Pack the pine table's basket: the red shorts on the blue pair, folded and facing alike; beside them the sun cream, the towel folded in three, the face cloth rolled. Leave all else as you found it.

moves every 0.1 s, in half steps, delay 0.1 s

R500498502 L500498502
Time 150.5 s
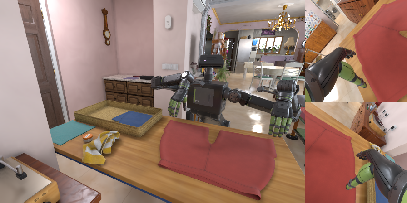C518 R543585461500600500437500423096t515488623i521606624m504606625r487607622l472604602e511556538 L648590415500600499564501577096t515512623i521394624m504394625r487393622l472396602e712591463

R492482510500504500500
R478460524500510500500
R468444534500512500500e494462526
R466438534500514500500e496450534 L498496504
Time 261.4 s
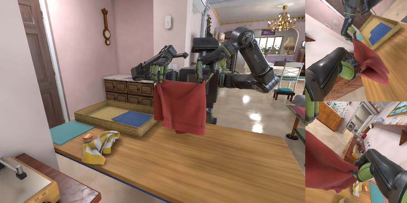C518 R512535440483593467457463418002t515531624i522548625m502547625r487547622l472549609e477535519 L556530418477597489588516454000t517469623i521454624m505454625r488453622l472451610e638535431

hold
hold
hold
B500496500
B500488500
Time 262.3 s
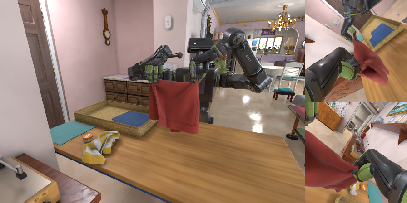C518 R503535445483593467457463418002t515531624i522548625m502547625r487547622l472549609e470535524 L548530422477597489588516455000t517469623i521454624m505454625r488453622l472451610e631535435

B500449501
B500443500
B501440500
B501437500
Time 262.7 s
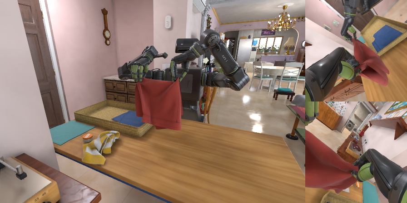C518 R483535455483593467457463418002t515531624i522548625m502547625r487547622l472549609e451535533 L527530433477597489588516455000t517469623i521454624m505454625r488453622l472451610e612535445

B501435501
B501434501
B500435501
B500438500
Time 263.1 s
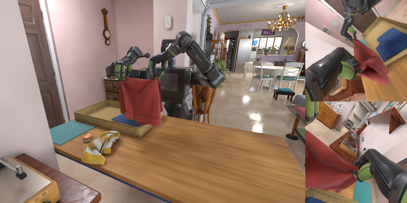C518 R457535468483593467457463418002t515531624i522548625m502547625r487547622l472549609e426535545 L502530446477597489588516455000t517469623i521454624m505454625r488453622l472451610e587535458

B501441500
B501446500
B500452500
B500458500
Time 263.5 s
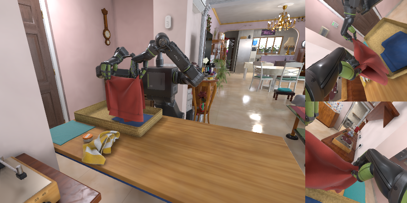C518 R434535480483593467457463418002t515531624i522548625m502547625r487547622l472549609e403535557 L479530457477597489588515455000t517469623i521454624m505454625r488453622l472451610e564535470

B500466501
B500474501
B500483500
B501492500
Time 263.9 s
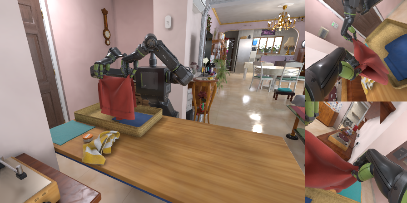C518 R423535486483593467457463418002t515531624i522548625m502547625r487547622l472549609e389535564 L467530464477597489588515455000t517469623i521454624m505454625r488453622l472451610e551535477

hold
hold
hold
hold
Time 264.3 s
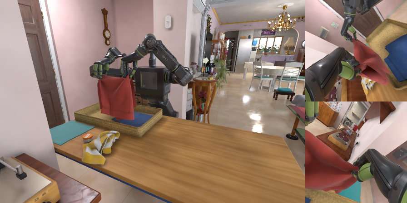C518 R422535486483593467457463418002t515531624i522548625m502547625r487547622l472549609e387535565 L467530463477597489588516455000t517469623i521454624m505454625r488453622l472451610e549535478

L498496506
hold
hold
hold
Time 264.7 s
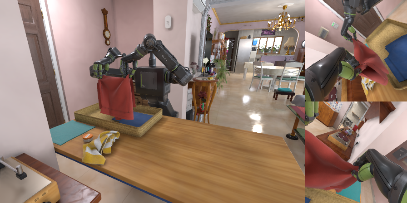C518 R422535486483593467457463418002t515531624i522548625m502547625r487547622l472549609e387535565 L467530464477597489588516455000t517469623i521454624m505454625r488453622l472451610e549535478

hold
hold
hold
hold
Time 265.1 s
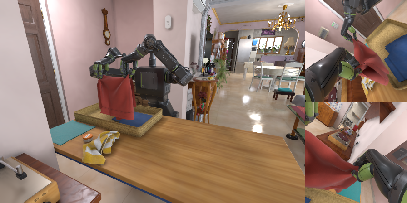C518 R422535486483593467457463418002t515531624i522548625m502547625r487547622l472549609e387535565 L467530464477597489588516455000t517469623i521454624m505454625r488453622l472451610e549535478

hold
hold
hold
hold
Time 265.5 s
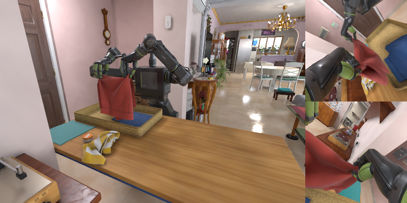C518 R422535486483593467457463418002t515531624i522548625m502547625r487547622l472549609e387535565 L467530464477597489588516455000t517469623i521454624m505454625r488453622l472451610e549535478

hold
hold
hold
hold
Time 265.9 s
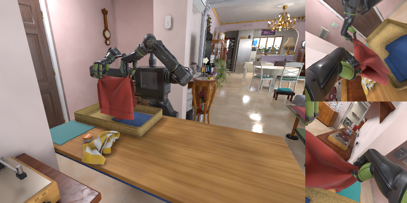C518 R422535486483593467457463418002t515531624i522548625m502547625r487547622l472549609e387535565 L467530464477597489588516455000t517469623i521454624m505454625r488453622l472451610e549535478

hold
hold
hold
hold
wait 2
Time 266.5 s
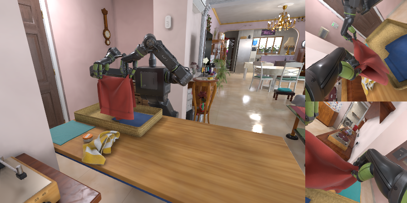C518 R422535486483593467457463418002t515531624i522548625m502547625r487547622l472549609e387535565 L467530464477597489588516455000t517469623i521454624m505454625r488453622l472451610e549535478

hold
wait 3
R494506490502500498500 L494508490498500500500
R488516478506500498500 L488520478
R484522472508500498500 L484526474496500502500
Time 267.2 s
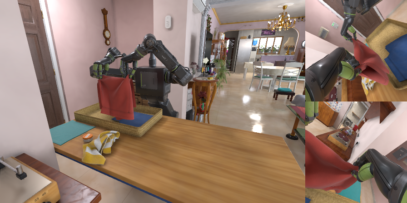C518 R422536485484593467457463417002t515531624i522548625m502547625r487547622l472549609e387535565 L466531463477597488588515455000t517469623i521454624m505454625r488453622l472451610e548536478

R484520472506500496500 L484524472
R484518472506500496500 L486522474496500502500
R484518474506500496500 L486522476496500502500
R486518474506500498500 L486522476496500502500
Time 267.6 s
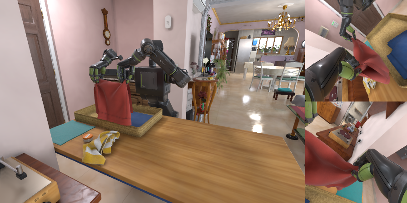C518 R418541479486595473456470415002t515530624i522548625m502547625r487547622l472549609e388538563 L463537456476596486588516454000t517469623i521454624m505455625r488453622l472451610e546538478

R486522476506500498500 L486522476496500502500
R492526484504500498500 L492528484
R498530494504500498500 L498534494
R500532500 L500536500
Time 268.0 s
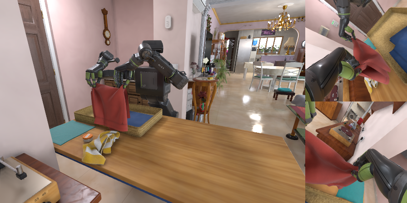C518 R415546473488597477456474414002t515530624i522548625m502547625r487547622l472549609e389540561 L460543451475595484587516454000t517469623i521454624m505455625r488453622l472451610e544541478

R500534500502500498500 L500534502
R498534500 L500534500
R498534500502502498500e496514504 L500536500
R498534500504500498500 L500536500
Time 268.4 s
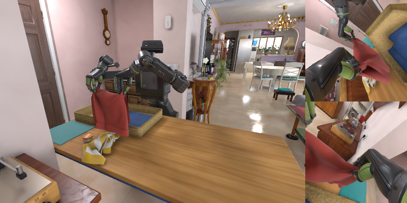C518 R415554473489597479455477414002t515530624i522548625m502547625r487547622l472549609e389544561 L459551450475595484587516454000t517469623i521454624m505455625r488453622l472451610e545546477

R500530500 L500532500
R500520502502500500500 L500520502
hold
hold
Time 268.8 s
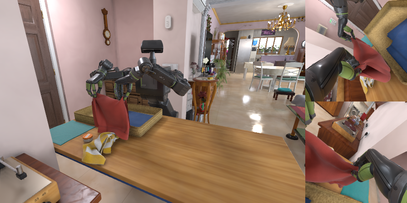C518 R415561472490598481455479413002t515530624i522548625m502547625r487547622l472549609e388547562 L459558450475595484587516454000t517469623i521454624m505455625r488453622l472451610e547551477

R502496502 L502496502
hold
hold
hold
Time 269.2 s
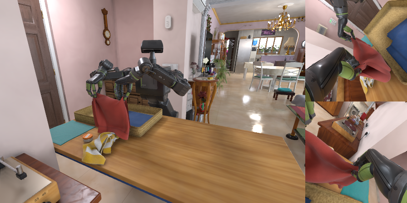C518 R415561472490598482455479413002t515530624i522548625m502547625r487547622l472549609e388547561 L459558450475595484587516454000t517469623i521454624m505455625r488453622l472451610e547551477

R502496502
hold
hold
hold
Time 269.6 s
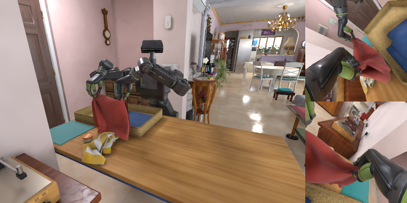C518 R415561472490598482455479413002t515530624i522548625m502547625r487547622l472549609e388547561 L459558450475595484587516454000t517469623i521454624m505455625r488453622l472451610e547551477

hold
hold
hold
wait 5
B498500500
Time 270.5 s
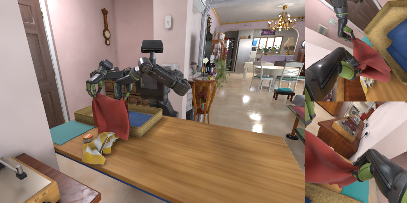C518 R415561472490598482455479413002t515530624i522548625m502547625r487547622l472549609e388547561 L459558450475595484587516454000t517469623i521454624m505455625r488453622l472451610e547551477

B487500500
B472500500
B460500500
R508486516498500500500 B458500500
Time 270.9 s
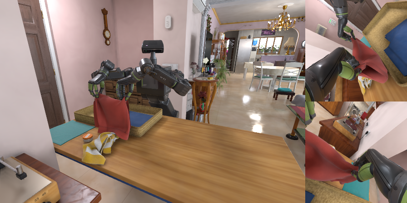C518 R418562478490598482455480413002t515530624i522548625m502547625r487547622l472549609e391547567 L462559456475596485587516454000t517469623i521454624m505455625r488453622l472451610e550551482

B465500500
L496504494 B481500500
hold
R490510484
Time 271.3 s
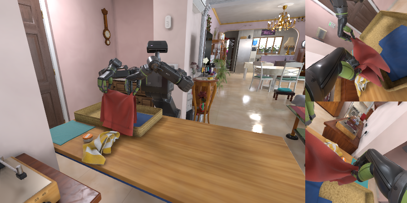C518 R425560492490598481455478413002t515530624i522548625m502547625r487547622l472549609e398547579 L470557470474595483587516454000t517469623i521454624m505455625r488453622l472451610e556551495

Rt503530488
hold
hold
hold
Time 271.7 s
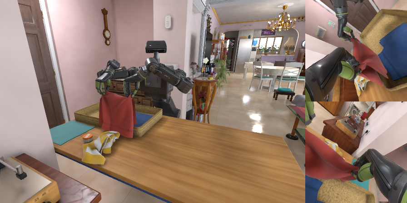C518 R424561489490598482455479413002t515531624i522548625m502547625r487547622l472549609e397547579 L468558467475595484587516454000t517469623i521454624m505455625r488453622l472451610e556551495

hold
hold
hold
hold
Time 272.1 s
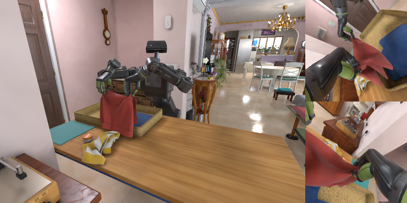C518 R424561490490598482455479413002t515531624i522548625m502547625r487547622l472549609e398547579 L468558467475595484587516454000t517469623i521454624m505455625r488453622l472451610e556551495

hold
R504504510 L506506512
R506514516 L508516518
R508520518 L508520518
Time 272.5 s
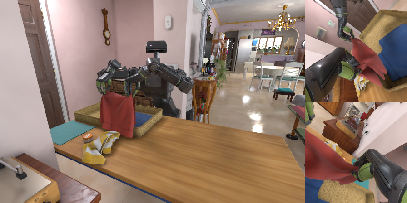C518 R424562491490598482455479413002t515531624i522548625m502547625r487547622l472549609e397547579 L469560469475595484587515454000t517469623i521454624m505455625r488453622l472451610e557552495

R508518516 L508518518
R508518516 L510518518
R508518518 L510518520
R508518518 L510518520
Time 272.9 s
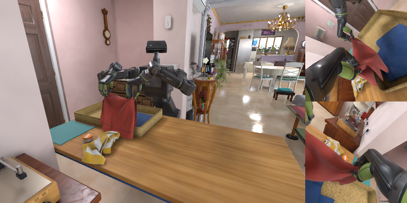C518 R426567494490598482455479413002t515531624i522548625m502547625r487547622l472549609e396550581 L471564472475595484587516454000t517469623i521454624m505455625r488453622l472451610e561556495

R508518516 L508518520
R508518516 L508518518
R508518516 L508518518
R508518518 L510520518
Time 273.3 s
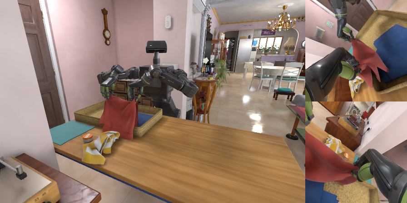C518 R428571497490598481455479413002t515531624i522548625m502547625r487547622l472549609e395553583 L472569476475595484587516454000t517469623i521454624m505455625r488453622l472451610e565559496

R508520518 L510520518498500500500
R508520518 L510520518498498502500
R510518518 L510520520498498502500
R508520518 L510520520
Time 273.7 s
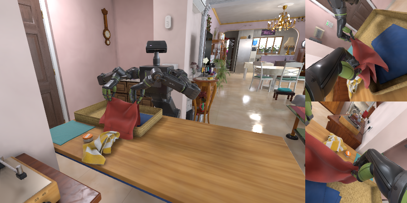C518 R429576500490598481455479413002t515531624i522548625m502547625r487547622l472549609e394556585 L474574480474595483588516455000t517469623i521454624m505455625r488453622l472451610e569563497

R508520518 L508520520498500500500
R508520518 L508520518498500500500
R510520516 L510520518498500502500
R510518516 L510520520498500502500
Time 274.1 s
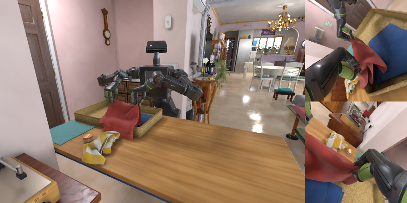C518 R431581504490598482455479413002t515531624i522548625m502547625r487547622l472549609e393558587 L476579483474595481588516455000t517469623i521454624m505455625r488453622l472451610e573566498

R508518518e496502508 L510520520
R508520518e496504510 L510520520498500500500e520506506
R508518516 L508520518498500500500
R506510512 L506510512
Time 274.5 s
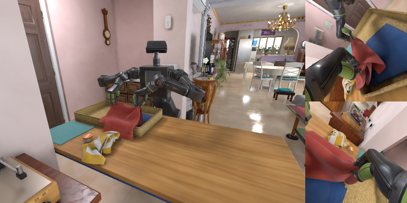C518 R433586507490598481455479413002t515531624i522548625m502547625r487547622l472549609e393560589 L478584487473594480588516454000t517469623i521454624m505455625r488453622l472451610e578569500

hold
hold
L500498500
hold
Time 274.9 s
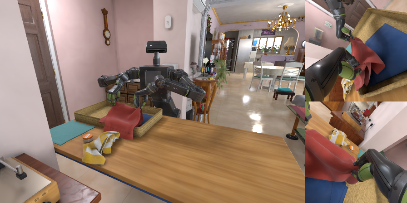C518 R433587508490598482455479413002t515531624i522548625m502547625r487547622l472549609e393561589 L479585488473594480588516454000t517469623i521454624m505455625r488453622l472451610e579569500

hold
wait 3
B495500500
B482500500
B466500501
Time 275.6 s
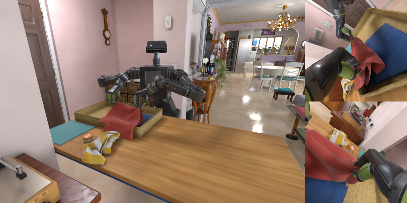C518 R433587508491598482455479413002t515531624i522548625m502547625r487547622l472549609e393561590 L479585488473594480588516454000t517469623i521454624m505455625r488453622l472451610e580569501

B456500501
B454500501
L502498502498500500500 B460500500
B473500497
